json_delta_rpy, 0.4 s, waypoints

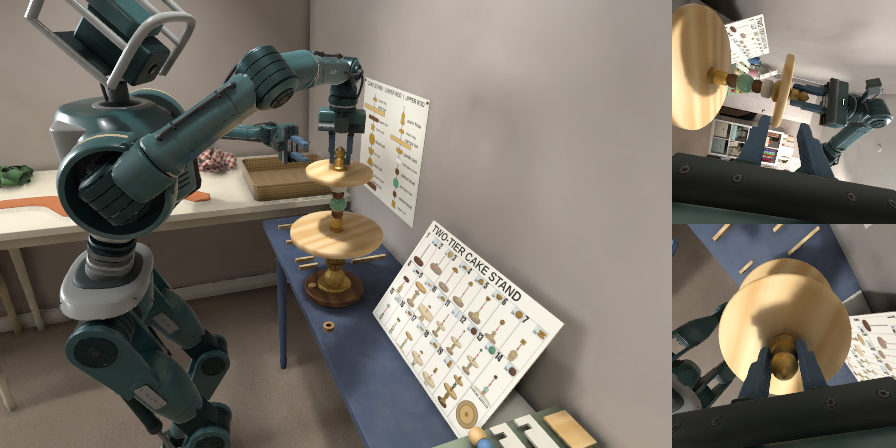R 501 36 403, 0 2 -100, 95 -30 -1, 29. L 442 207 370, 34 -94 1, 1 1 100, 34. Base. Camera 230 -950 735, 24 86 -45, 97 -24 4

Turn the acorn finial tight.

{"right": {"position": {"x": 1.3, "y": -0.6, "z": 0.0}, "rotation": {"roll": 0.0, "pitch": 0.0, "yaw": 6.4}, "grip": 0.36}, "left": {"position": {"x": 0.4, "y": -0.1, "z": -0.1}}, "base": {"forward": -0.1, "left": 0.0, "turn_left": 0.0}}
